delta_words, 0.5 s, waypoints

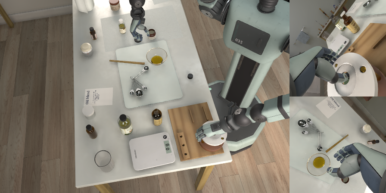R -72 985 928, 55 83 -9, -83 56 2, 32, tips 13 17 104, 18 61 106, 3 61 105, -10 62 102. L 185 1107 459, -15 99 0, 98 15 13, 46, tips 12 -10 104, 18 -69 105, 3 -69 105, -10 -69 102. Base. Camera 1196, -6 86 51, 100 7 0

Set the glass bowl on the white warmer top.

R right 0 tipaway 0 open 1t500499500i500500500m500499500r500500500 L right 1 up 27 open 1t500500500i500500500m500501500r500500500 B500500500
